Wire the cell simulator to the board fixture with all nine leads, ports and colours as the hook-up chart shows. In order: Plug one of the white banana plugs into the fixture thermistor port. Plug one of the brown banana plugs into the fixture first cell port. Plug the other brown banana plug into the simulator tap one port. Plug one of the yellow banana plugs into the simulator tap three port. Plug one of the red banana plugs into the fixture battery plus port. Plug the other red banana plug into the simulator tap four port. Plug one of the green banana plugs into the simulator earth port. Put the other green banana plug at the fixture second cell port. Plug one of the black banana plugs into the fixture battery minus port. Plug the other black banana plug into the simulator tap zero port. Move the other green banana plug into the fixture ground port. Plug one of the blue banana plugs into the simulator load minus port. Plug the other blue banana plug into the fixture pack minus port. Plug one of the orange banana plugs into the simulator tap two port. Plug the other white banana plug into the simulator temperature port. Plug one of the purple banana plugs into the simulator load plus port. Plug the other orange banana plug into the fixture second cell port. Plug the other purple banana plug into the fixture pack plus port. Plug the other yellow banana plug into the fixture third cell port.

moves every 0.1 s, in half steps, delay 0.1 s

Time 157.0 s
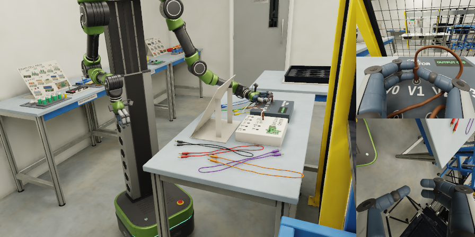C521 R424635577531584455547445431018t500481630i512517631m488517631e367572661 L638639668592510463462513408003t500511627i512490630m488491630e523585685

L500520500
L498524499
L496522499
hold
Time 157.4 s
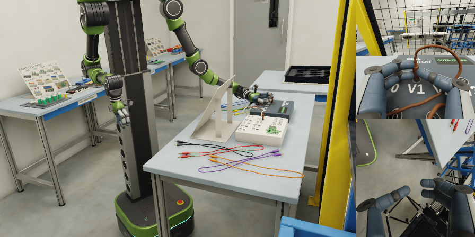C521 R423635577531584455547445431018t500481630i512517631m488517631e367572661 L638641668592510463462513408003t500510626i512489631m488491630e525584686

hold
hold
L496506499
L496500499
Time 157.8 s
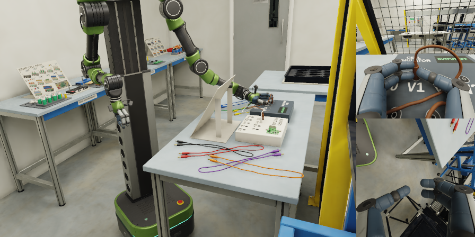C521 R423635577531584455547445431018t500481630i512517631m488517631e367572661 L638642668592510463462513408003t500510626i512490631m488491630e526584686

L496496499
L498494499
hold
hold
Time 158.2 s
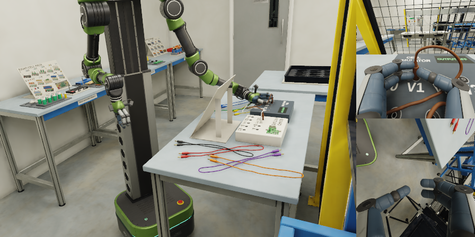C521 R424635577531584455547445431018t500481630i512517631m488517631e367573661 L638642668592511463462512408003t500510626i512490630m488491630e524585686

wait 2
L497498501t500490494i500510494m500510494
L497500501t500497498i500503497m500503497
Lt500506502i500495499m500494499
L494498500t500509503i500492500m500491500
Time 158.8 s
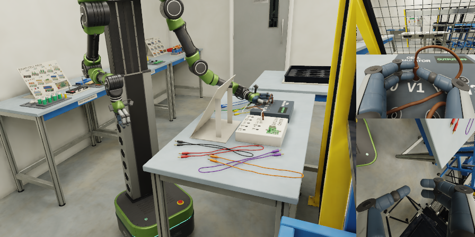C521 R424635577531584455547445431018t500481630i512517631m488517631e367572661 L638641668592511463462512408003t500510626i512490631m488491630e524585686

L482482502501502498500t500509503i500492500m500491501
L468464508i500495501m500492501
L443440519503504510500t500502501m500495501
L423422529506506521500m500499500
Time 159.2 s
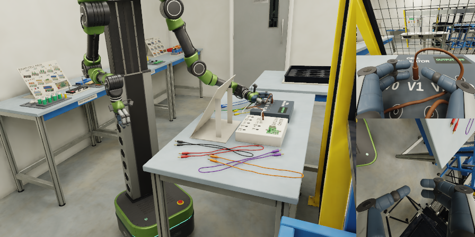C521 R424635577530584455547445431018t500481630i512517631m488517631e367572661 L636639669592510462461513409021t500519629i512482630m488482630e520586685

L407418538511504537500t500499500m500501500
L402426545514500551500m500502500
L401444549517494561500
L403458549519488563500
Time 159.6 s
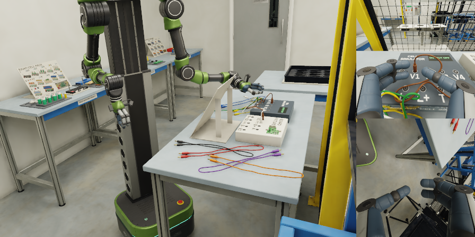C521 R424635577531584455547445431018t500481630i512517631m488517631e366572661 L621627675587530461457510410021t500519630i512482631m488481631e502591681

L401476549519480563500
L401488549517476561500
L396502551512472551500
L396514551506472538500
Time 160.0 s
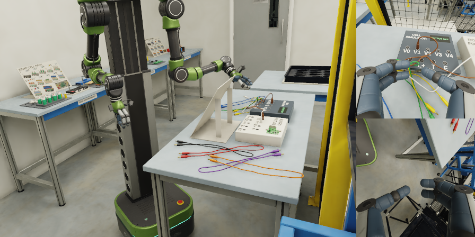C521 R424635577531584455547445431018t500481630i512517631m488517631e366572661 L604622684573563474463504407021t500519630i512482631m488482631e492592677

L407520544501474523500
L426518536497478514500
L454512523
hold
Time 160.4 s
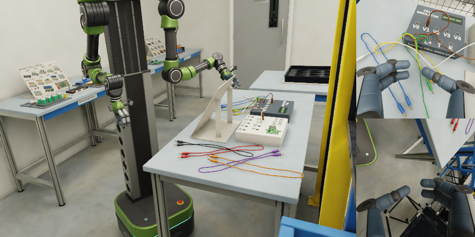C521 R423635577531584455547445431018t500481630i512517631m488517631e367572661 L587625692564576486478501402021t500519630i512482631m488482631e483591672

L495502503500498500500
hold
hold
hold
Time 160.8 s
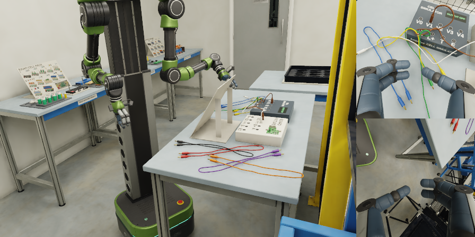C521 R424635577531584455547445431018t500481630i512517631m488517631e367572661 L585626693563577488481500402021t500519630i512482631m488482631e481591670

hold
L500502500
hold
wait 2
L500478494501498503500t500499500i500501500
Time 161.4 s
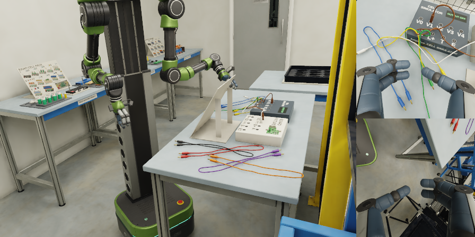C521 R424635577531584455547445431018t500481630i512517631m488517631e367572661 L585626693563577488481500402021t500519630i512482631m488482631e481591670

L499458483499496508500m500501500
L497448459497490520500
L495456435495482532500
L495484416495474547500
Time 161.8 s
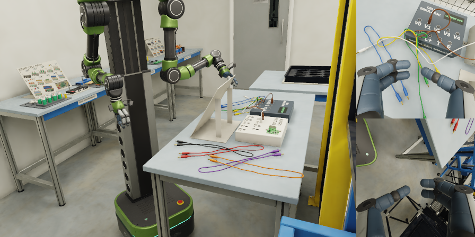C521 R424635577531584455547445431018t500481630i512517631m488517631e367572661 L585620689558581489485498401019t500518630i512482631m488482631e481591671

L495512410495466553500
L496540412495462558500
L495558420497458558500
L496574431500456557500
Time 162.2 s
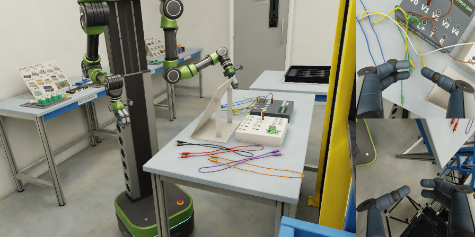C521 R424635577531584455547445431018t500481630i512517631m488517631e367572661 L583623674531595496506494400019t500518630i512482631m488482630e483591674

L497586442502456551500
L496592454502460543500
L496590467501466534500
L498576480501478522500
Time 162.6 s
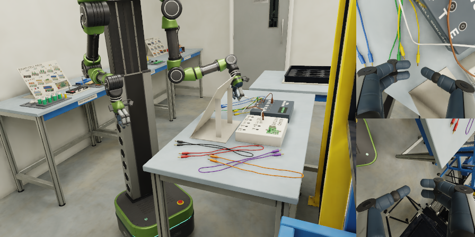C521 R424635577531584455547445431018t500481630i512517631m488517631e367572661 L582638665501600502532501405019t500518630i512482631m488482630e490592676

L499560491501486511500
L499536496
hold
hold
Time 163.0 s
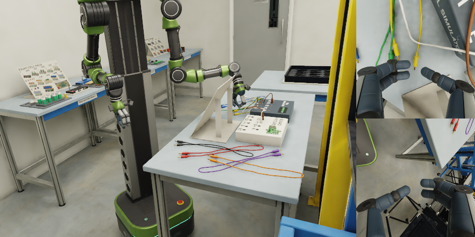C521 R424635577531584455547445431018t500481630i512517631m488517631e367572661 L582648663493600502540504408019t500518630i512482631m488482630e493592676

hold
L497520501500504500500
L497540501498506499500
L496552501498508499500
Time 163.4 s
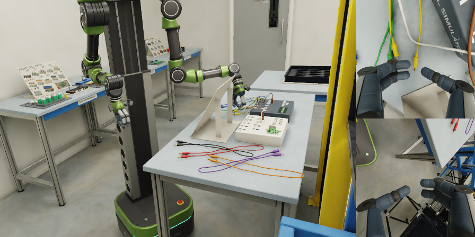C521 R424635577531584455547445431018t500481630i512517631m488517631e367572661 L582650663494600502539504408019t500518630i512482631m488482630e492592676

L498548499498506499500
L498540499
L497532501500502500500
L497526501
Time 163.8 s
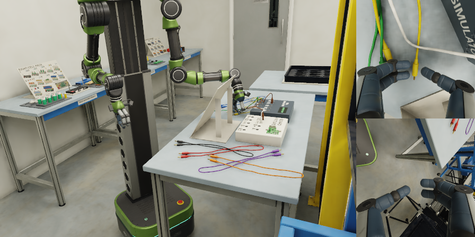C521 R424635577531584455547445431018t500481630i512517631m488517631e367572661 L582658663494600501536503407019t500518630i512482631m488482630e493592676

L497520501
L500512500
Lt500501501
Lt500502502
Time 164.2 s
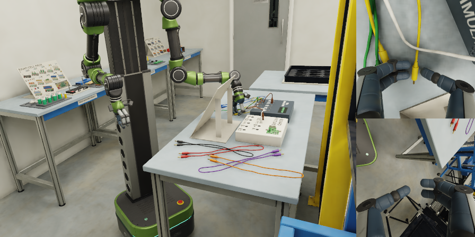C521 R423635577531584455547445431018t500481630i512517631m488517631e367572661 L582660663494600501535503406017t500517628i512482631m488482630e494592676

hold
Lt500503502
Lt500499502i500504500m500504500
Lt500497502i500505500m500505500
Li500505500m500505500
Lt500497501i500505500m500505500
Lt500497501i500505500m500505500
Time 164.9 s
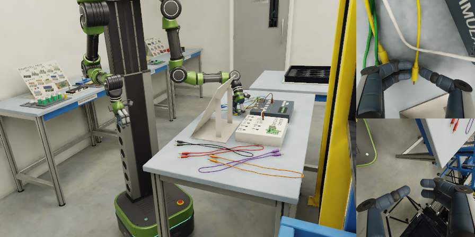C521 R423635577531584455547445431018t500481630i512517631m488517631e367572661 L582661663494600501535503406010t500514628i512487631m488487631e494592676

Lt500502502i500505500m500501500
Lt500500501i500501500m500501499
Lt500497498i500502498m500504497
Lt500493496i500504497m500506496
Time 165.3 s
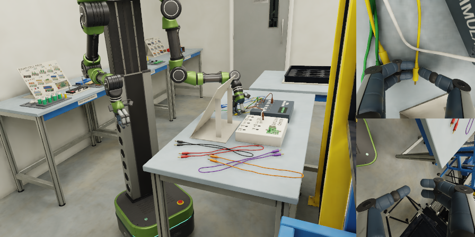C521 R423635577531584455547445431018t500481630i512517631m488517631e367572661 L582660663494600501535503407007t500513628i512490631m488488631e494592676

Li500505497
hold
hold
L496482501
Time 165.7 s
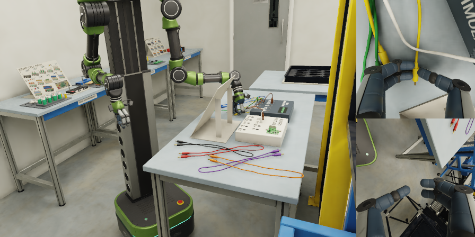C521 R424635577531584455547445431018t500481630i512517631m488517631e367572661 L582661663494600501535503407005t500512627i512490629m488489630e494592676

L493458502
L489420502
L484392503
L482372502
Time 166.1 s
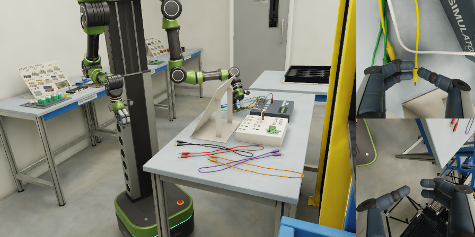C521 R424635577531584455547445431018t500481630i512517631m488517631e367572661 L581653663494600501535503407005t500512627i512490630m488489630e492592676

L485364501501500498500
L499366497499504491500
L517372493498510482500
L537390489496520467500
